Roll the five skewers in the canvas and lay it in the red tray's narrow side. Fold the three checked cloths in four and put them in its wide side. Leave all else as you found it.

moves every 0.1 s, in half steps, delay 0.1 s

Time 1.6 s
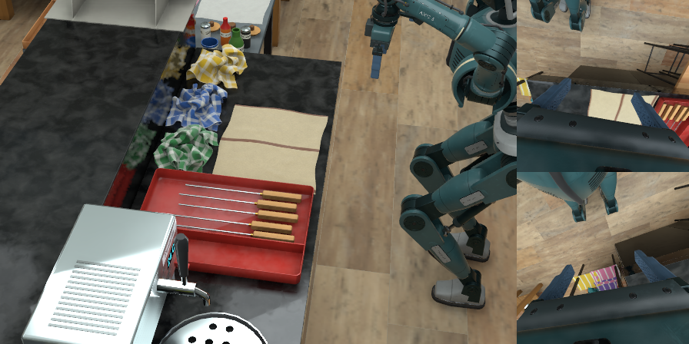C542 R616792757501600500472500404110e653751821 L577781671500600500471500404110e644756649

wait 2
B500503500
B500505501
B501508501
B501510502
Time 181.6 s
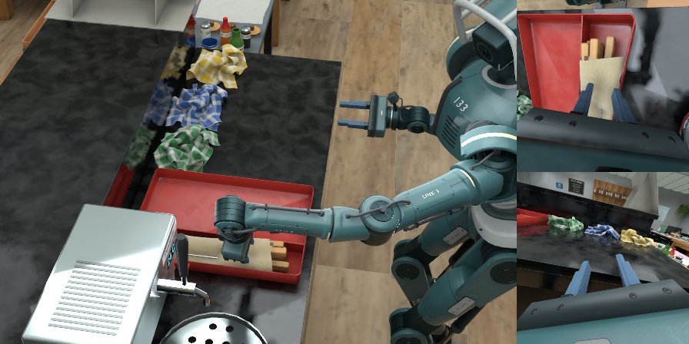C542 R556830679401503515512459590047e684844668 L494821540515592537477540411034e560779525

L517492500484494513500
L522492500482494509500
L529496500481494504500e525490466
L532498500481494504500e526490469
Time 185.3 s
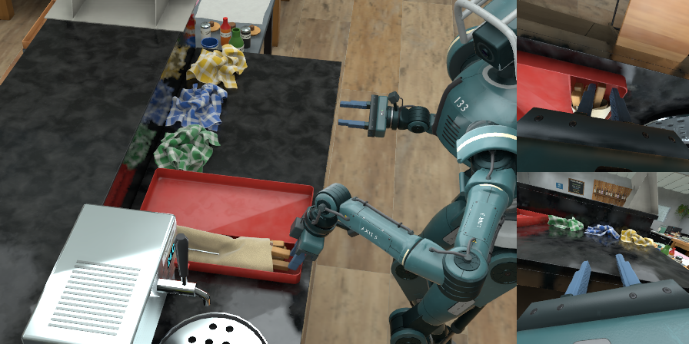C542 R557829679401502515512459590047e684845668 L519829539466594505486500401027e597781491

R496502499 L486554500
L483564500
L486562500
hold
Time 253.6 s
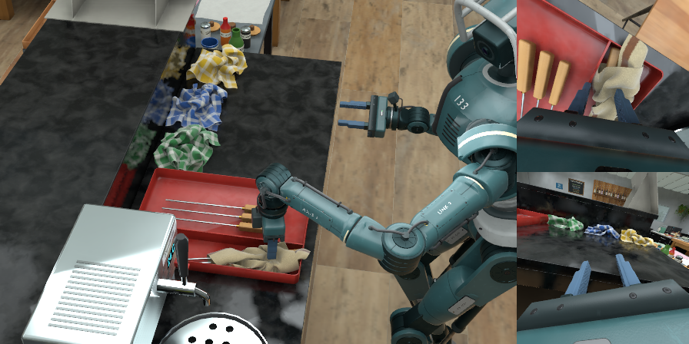C542 R556830680401502515512459590047e684843667 L507830550499600502510502400043e571784510

hold
L501514491497498498495
hold
L501510491
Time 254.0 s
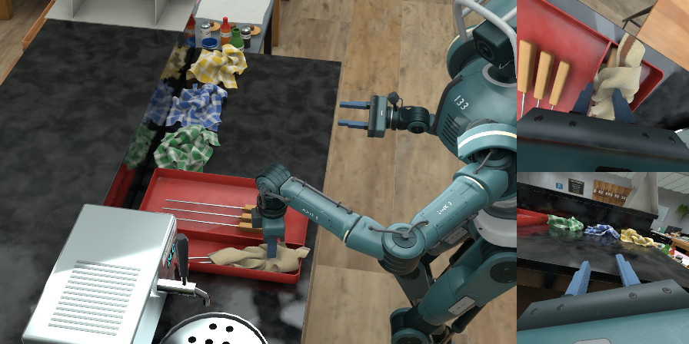C542 R556830680401502515512459590047e684843667 L507830550500600502510502401035e571784511

L501504491496500499500
L501498491
L501496491
L499494497
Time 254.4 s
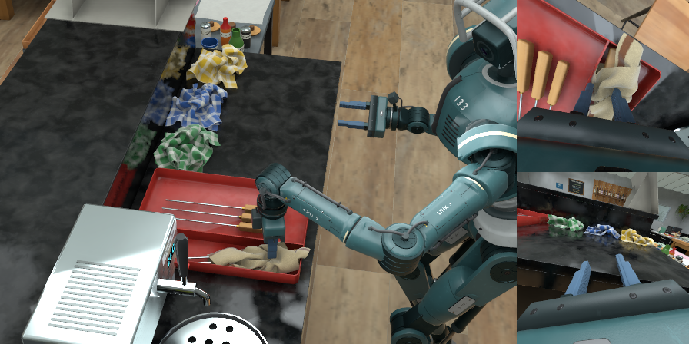C542 R556830680401502515512459590047e684843667 L507830549500600501510501401034e571784510

L500494500
hold
hold
hold
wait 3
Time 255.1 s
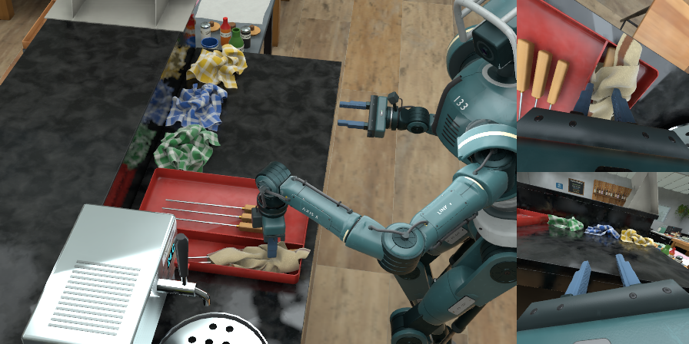C542 R556830680401502515512459590047e684843667 L507829549500600500510500401034e571784510

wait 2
L498504499500500500497
L499510497
L499512497
L499510497
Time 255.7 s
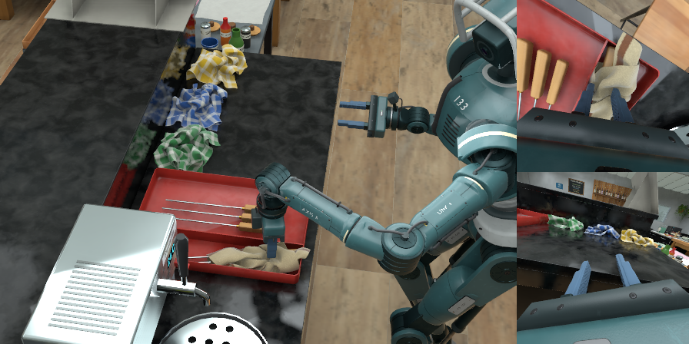C542 R556830680401502515512459590047e684843667 L507830548500600500510500401031e571784510

L501506498
hold
hold
hold
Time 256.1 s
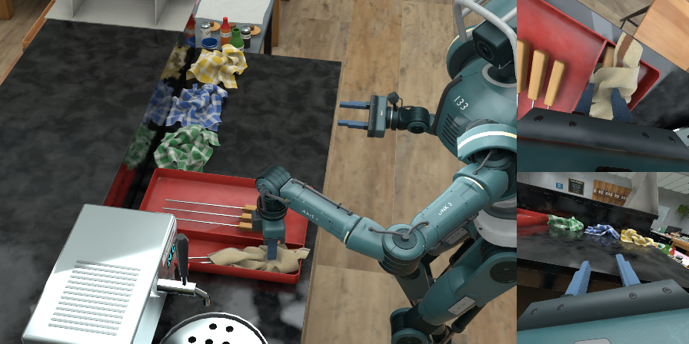C542 R556830680401502515512459590047e684843667 L507830548500600500510500401031e571785510

L499504497500500500497
L499504494
L500504493500500500497
L500504493501500498497
L500504493
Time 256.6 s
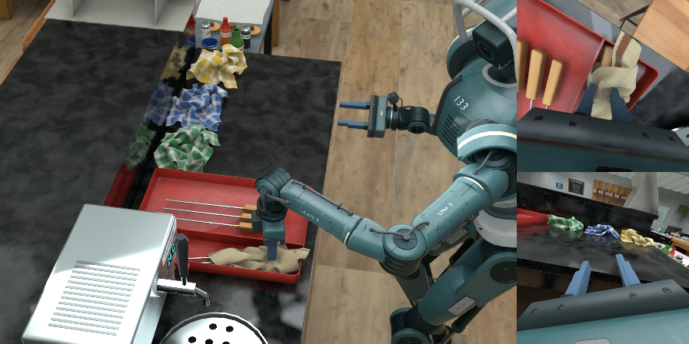C542 R556830680401502515512459590047e684843667 L507830547500600500510500400025e571785510

L501504496500500500497
L501504496
L501504496500500500497
hold
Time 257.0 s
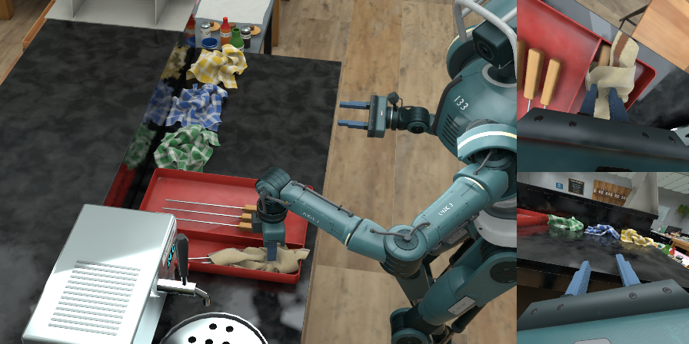C542 R556830680401502515512459590047e684843667 L507830546500600500510500400019e572785510

L500504500500500500497
hold
L500504500500500500497
hold
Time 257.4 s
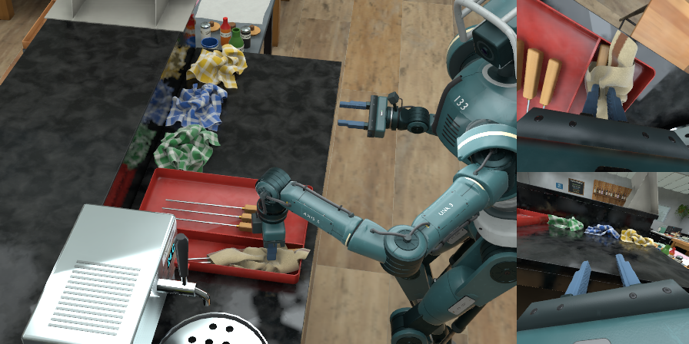C542 R556830680401502515512459590047e684843667 L507830546500600500510500400014e572785509

L500504500500500500497
hold
L500504500500500500497
hold
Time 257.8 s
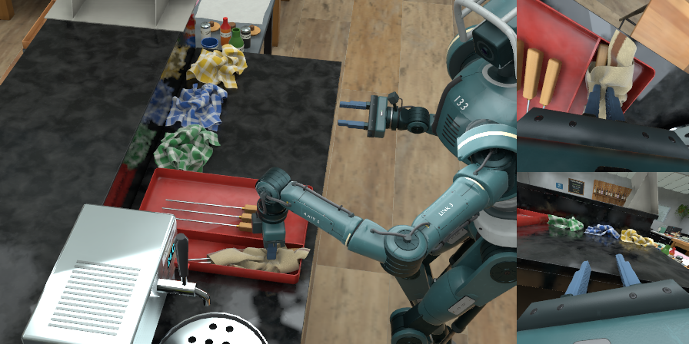C542 R556830680401502515512459590047e684843667 L507830546500600500510500400009e572785509

L500504500501498498497
hold
L498504499500500500500
hold
hold
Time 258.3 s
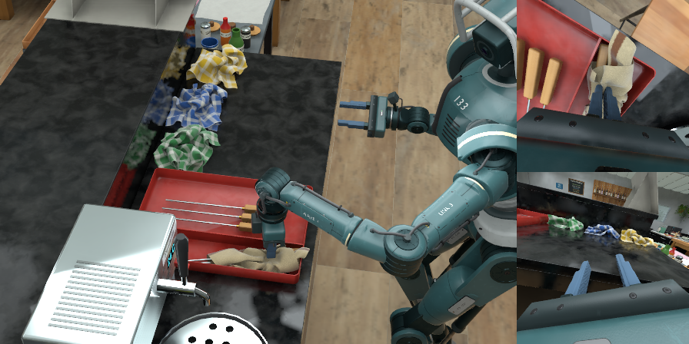C542 R556830680401502515512459590047e684843667 L507830546500600501510501401005e572785510

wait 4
L500496500
L499486502
L495478504
L495474504
L497470505
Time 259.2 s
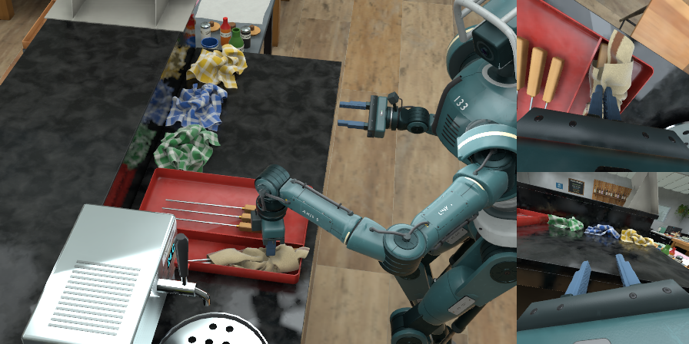C542 R556830679401502515512459590047e684843667 L507828546500600500510500401004e571784510

L496468507
L496468507
L496470507
L494468505
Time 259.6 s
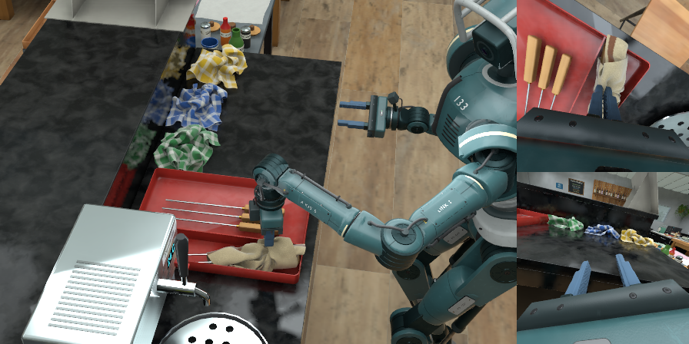C542 R556830680401502515512459590047e684843667 L506821547500600501510501401004e569782512

L495468504
L497470505
L497472505e494480505
L497476505e494480505
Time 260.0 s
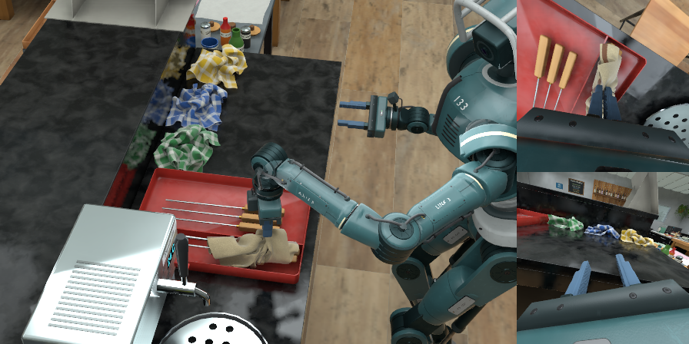C542 R556830679401502515512459590047e684843667 L505814549500600501510501401004e568779514

L496478502e493488507
hold
L499496502
hold
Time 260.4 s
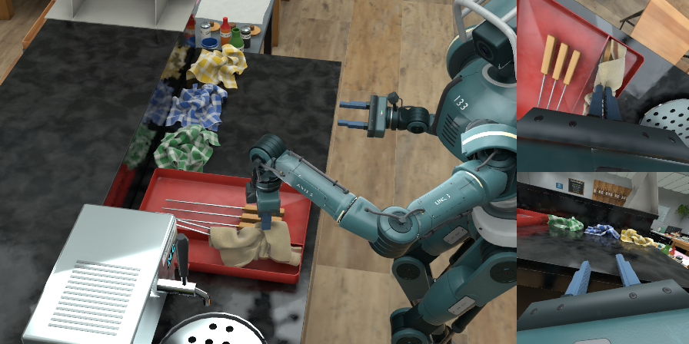C542 R556830680401502515512459590047e684843667 L504810549500600501510501401004e567776515

hold
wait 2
L494496501499502502500
L489490502499502504500
L486486503500502507500
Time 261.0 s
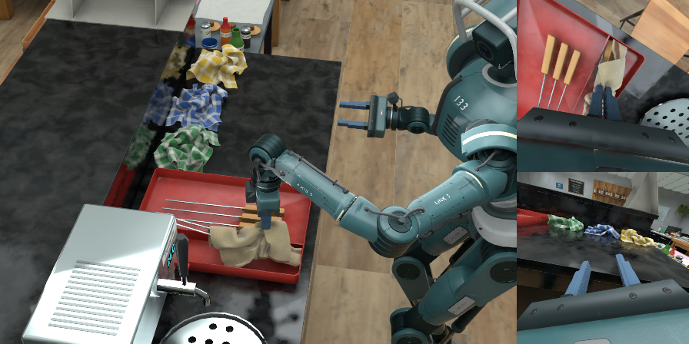C542 R556830679401502515512459590047e684843667 L503810549500600500510500400004e566776515

L483484503500502507500
L482484505500504507500
L482484505500504507500
L481482504500502507500
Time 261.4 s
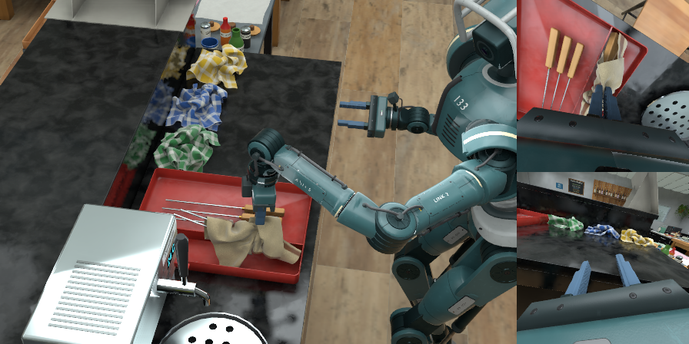C542 R556830679401502515512459590047e684843667 L500807550495600500507501400004e565775516

L481482504498502506500
L479482505498504506500
L479482505501504506500
L481480504501502506500
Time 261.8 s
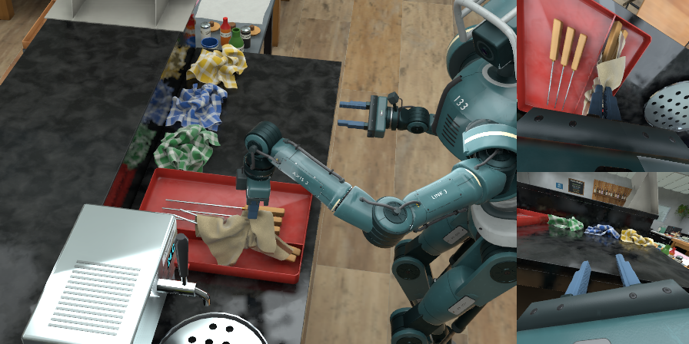C542 R556830680401502515512459590047e684843667 L495803551490600500505500400004e564773519

L481482504500502507500
L479482505500504507500
L481482504500504507500
L482484505498502506500
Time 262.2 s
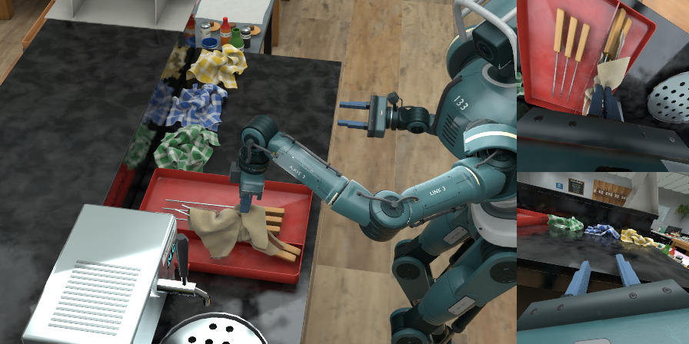C542 R556830679401502515512459590047e684843667 L491799552486599500503501400004e562771522

L485486504498502506500
L485486504500504507500
L487488501
L492492502501502503500
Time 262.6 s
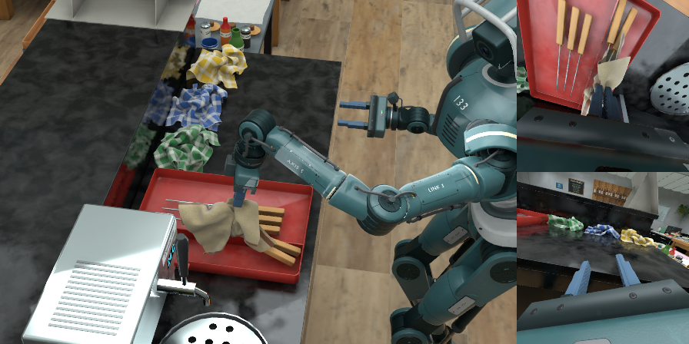C542 R556830680401502515512459590047e684843667 L487796553481598500500500400004e561770524

hold
L500500500
hold
hold
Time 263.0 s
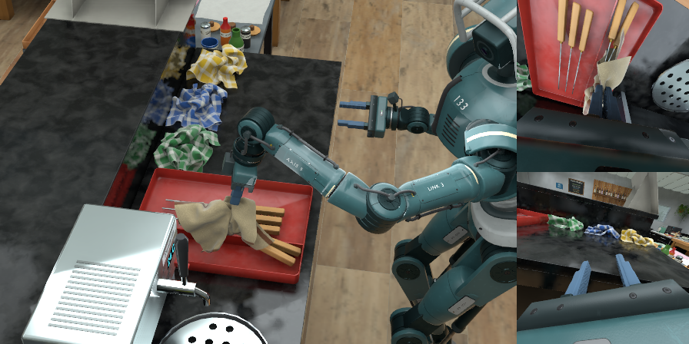C542 R556830680401502515512459590047e684843667 L486795553480598501499500400004e561769524

hold
hold
R480490508507500497500e472516510
R458480515514500493500e444532515
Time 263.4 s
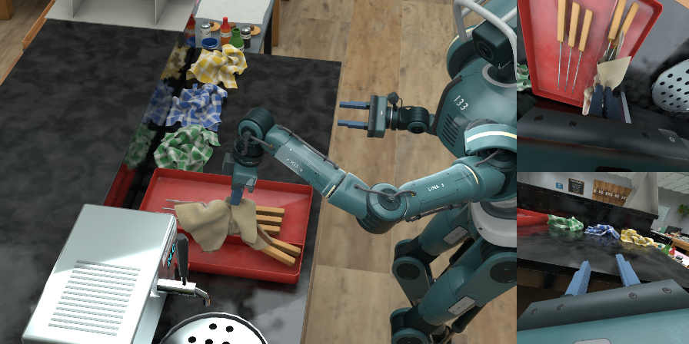C542 R556830680401502515512459590047e684843667 L486795553480598501499500400004e561769524

R450476520517500492500e429534515
R452474521517500492497e427528511
R452470521517500492500e423524506
R452466521517500492500e419522513
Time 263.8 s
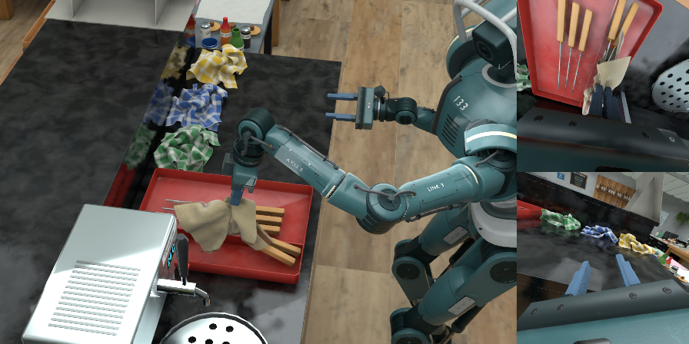C542 R546825683401505515510448585047e670850670 L486795553480598500499500400004e561769524

R454466522518498488500e414520534
R454464522517498485500e407514551
R454458525518498484500e401504556
R454456525517498482500e397494556
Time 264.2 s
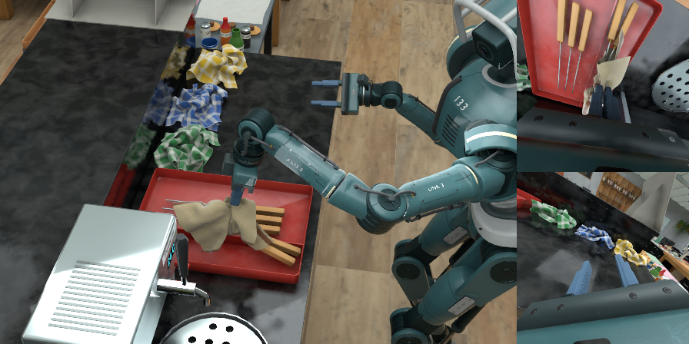C542 R535817688402512515504436577044e651854676 L486795553480598500499500400004e561769524

R454454525517496482500
R453450526518496484500
R455446527518498484500
R459446525516498484500
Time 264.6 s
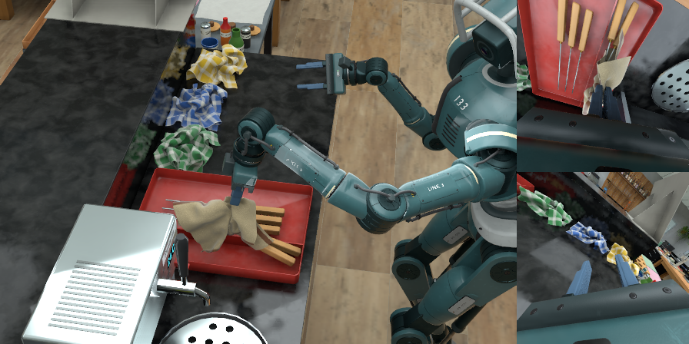C542 R525807693404522514493426567044e627851688 L486795553480598500499500400004e561769524

R474466516508498491500
hold
R500500500500500500500
hold
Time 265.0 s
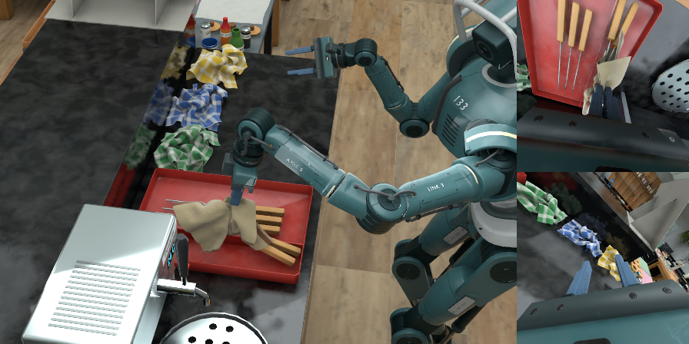C542 R519800697405528515487422561044e614846693 L486795553480598500499500400004e561769524

hold
hold
R497498493503498499500
R494492481506492499500e492494512
R488488465508484498500e483488518
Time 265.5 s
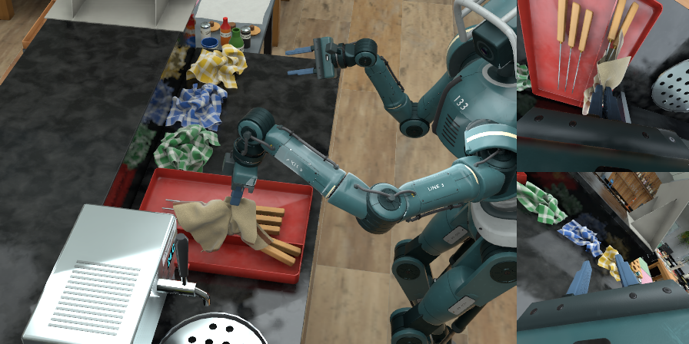C542 R519800696405528515486421560044e614845693 L486795553480598501499500400004e561769524

R480484450514478497500e476484518
R477480434519472496500e469476517
R479478420522466496500e463470523
R480478412528460495500e458464527
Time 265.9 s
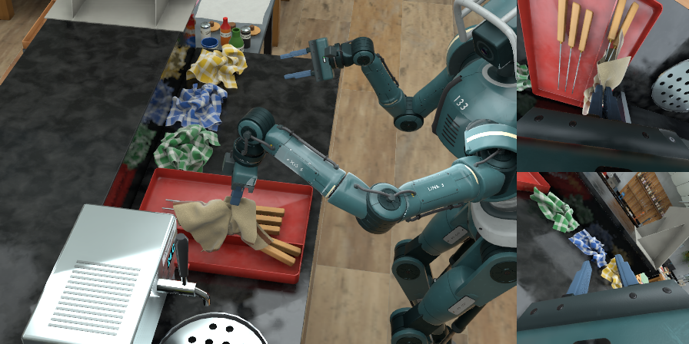C542 R515796685404529502476416549044e609842697 L486795553480598501499500400004e561769524

R483482404536456493500e453456531
R491488400542452492500e450446534
R499496402546450490500e449440536
R503504410551448489500e451430537
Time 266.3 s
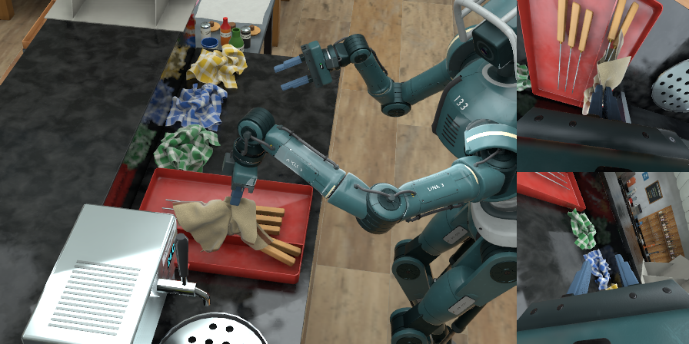C542 R512792664409535480461409515044e598832703 L486795553480598500499500400004e561769524

R510516425555448487500e455424537
R516524441557450483500e459416540
R521532461558452482500e464410539
R522534486560454480500e473406540
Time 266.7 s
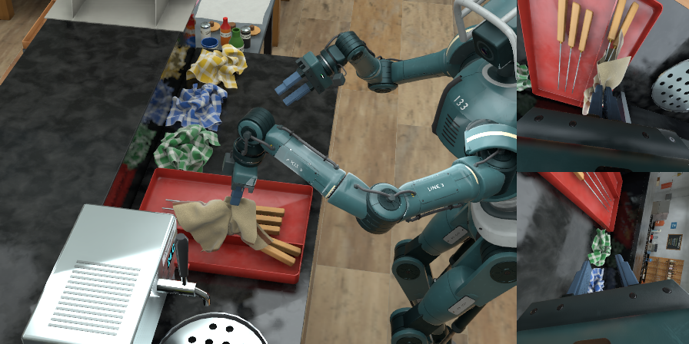C542 R514795647424555466457418462044e588816711 L486795553480598500499500400004e561769524

R523534509559458477500e480402540
R525532531556462475500e489400538
R526526551551468472500e496402534
R525516566545472470500e506408533
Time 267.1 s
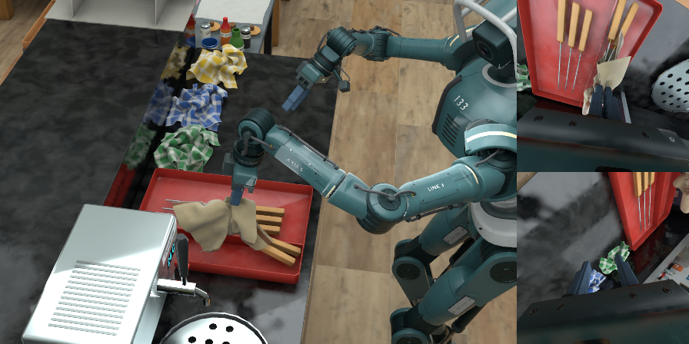C542 R519803648444579475467451419044e584795719 L486795553480598500499500400004e561769524

R528506577539476468500e513408531
R529496582531482468500e520414528 Le499504502
R530488581525486471500e525424524 Le501496498
R532480577519488472500e527428521
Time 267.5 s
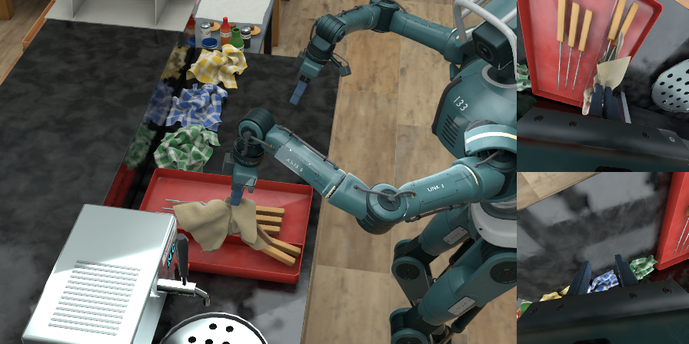C542 R525805665467594494476485404044e586775726 L486795553480598500500500400004e561770524

R533476573514490473500e529434517
R532472567507492476500e532444517
R530472559502494479500e532454517
R528472551500496483500e528460512
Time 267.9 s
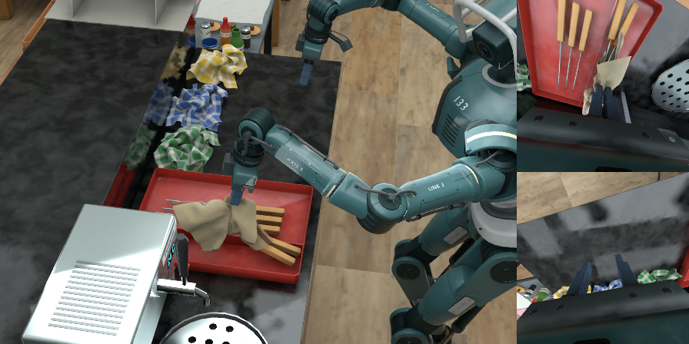C542 R531800681486599502483500402044e593761731 L486795553480598501499500400004e561769524

R525474541500498486500e525468510
R522478532498498489500e522474507
R518482524498498492500e518478505
R510488517499500494500e512488503
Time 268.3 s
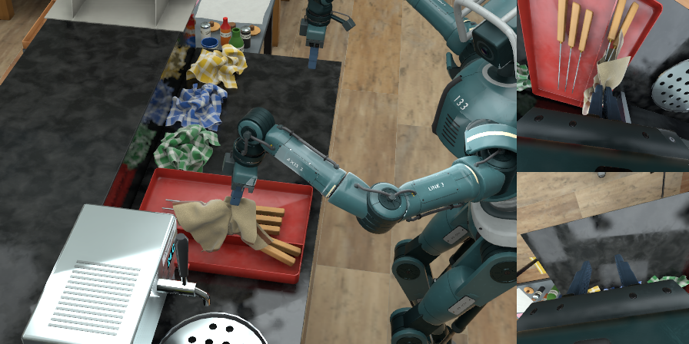C542 R537794691497600501485501401044e599753734 L486795553480598501499500400004e561769524

R506494509498500496500e506494502
R502498504
hold
hold
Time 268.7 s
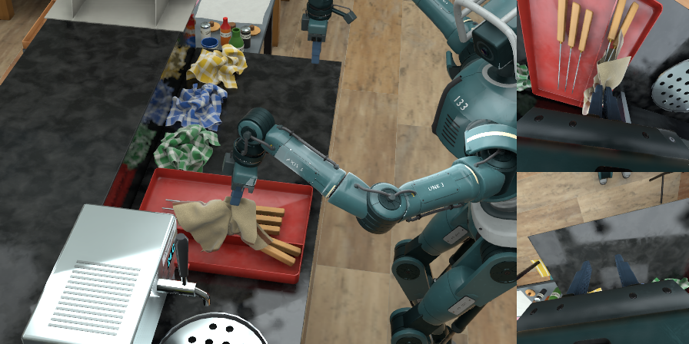C542 R539792693500600500486500401044e600751734 L486795553480598501499500400004e561769524

hold
L493504503
L485508504501500503500
L479512505501502503500
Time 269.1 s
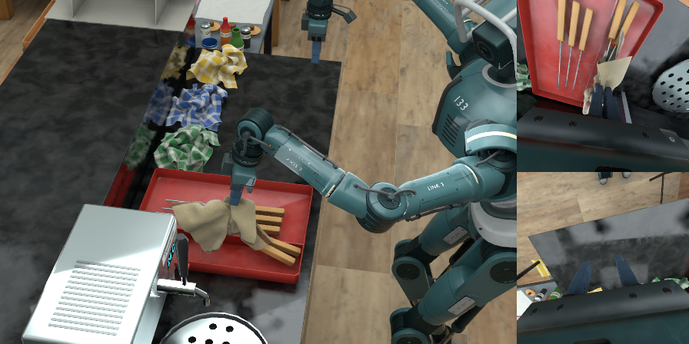C542 R538792693500600500486500401044e600751734 L485796553480598501499501400004e561769524

L478514504
L475514505499502502500
L472514505
L474514506501502503500
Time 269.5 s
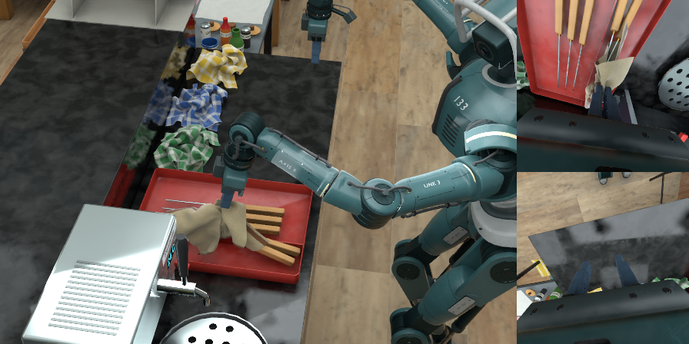C542 R538792693500600500486500401044e600751734 L480799554479598501498500400004e559770528

L474516506
L475514505
L477514506499502502500
L478512504
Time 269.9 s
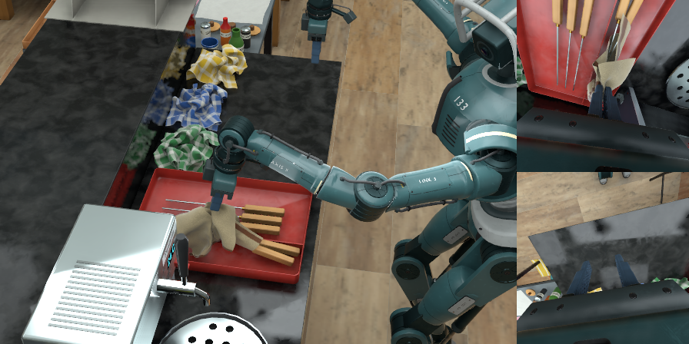C542 R538792693500600500486500401044e600751734 L475802555478597501497501400004e556770534

L483510503501502503500
L489504502
hold
hold
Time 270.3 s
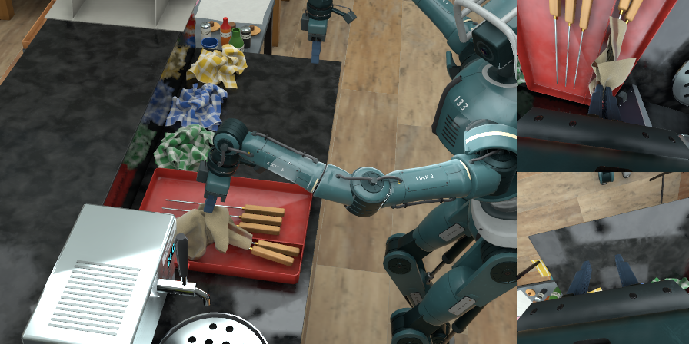C542 R538792693500600500486500401044e600751734 L471804556477597502496501400004e555770537

hold
hold
B507500501
B521500502
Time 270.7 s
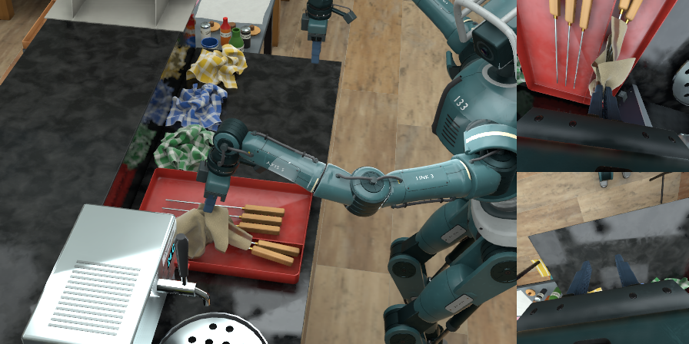C542 R538792693500600500486500401044e600751734 L471804556476597502496501400004e555770537

L497504501 B537500503
B547501503
B549501504
B542501504
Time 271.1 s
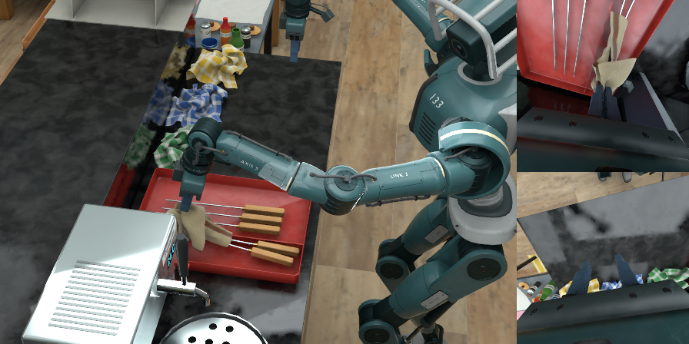C542 R521792695500600500486500401044e586751736 L455804557476597501497501400004e541770538

B529500502
hold
hold
hold
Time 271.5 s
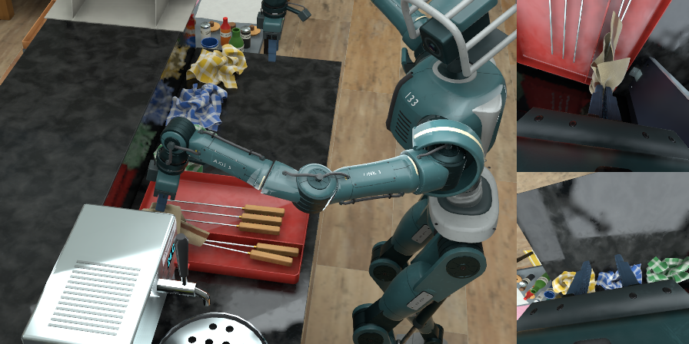C542 R510793696501600500487500401044e571751737 L445805557477597501497500400004e529770540

hold
hold
hold
hold
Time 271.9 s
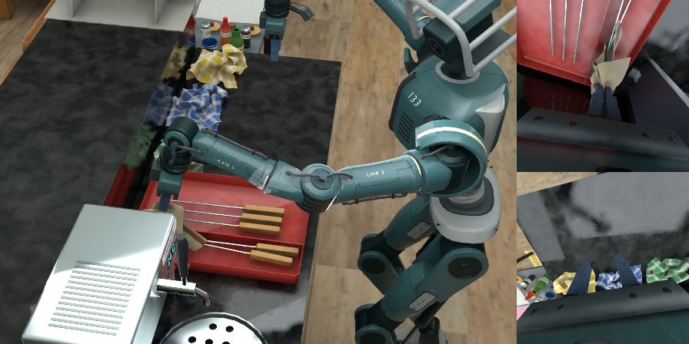C542 R511792695500600500487500401044e572751737 L446804557476597501497501400004e529770539

hold
hold
hold
hold
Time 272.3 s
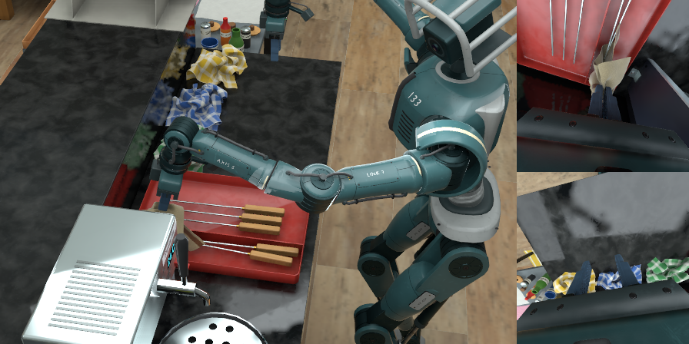C542 R511792695500600500487500401044e572751737 L446804557476597501497501400004e529770539

hold
hold
L492496502501500506500
L484492506501502513500
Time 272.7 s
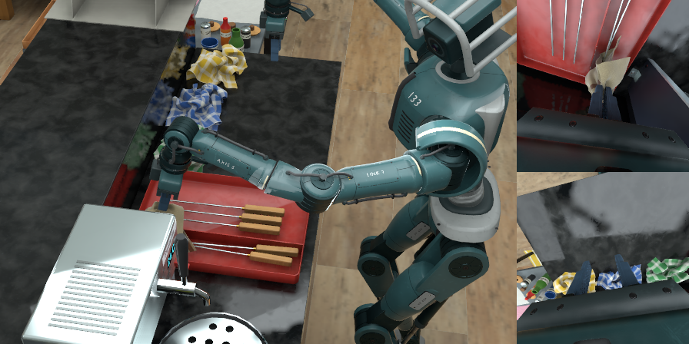C542 R511792695500600500487500401044e572751737 L446804557476597501497501400004e529770539

L477490509502502516500
L474490509502502516500
L473488511500504514500
L472488510500504514500
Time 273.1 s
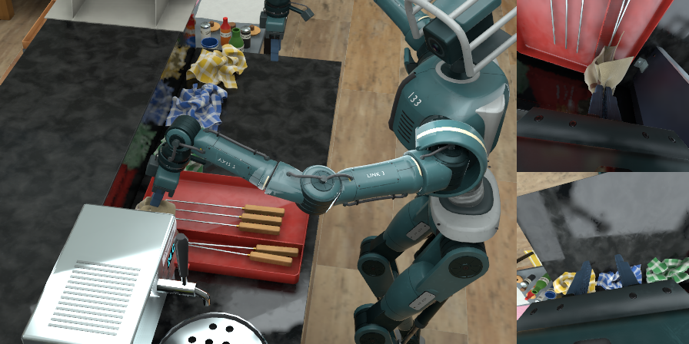C542 R511792695500600500487500401044e572751737 L441802559465594502496501400004e530771539

L472486510502502516500
L473486508502502516500
L473488508502502516500
L474488509500502514500
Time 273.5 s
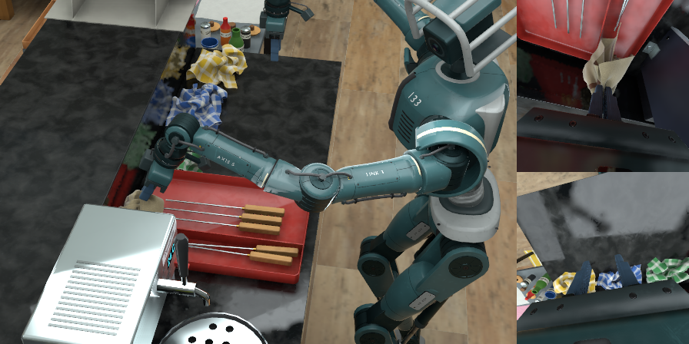C542 R511792695500600500487500401044e572751737 L434799560455589503494501400004e529770540

L477490509500502514500
L481490506503502514500
L489494502502502508500
hold
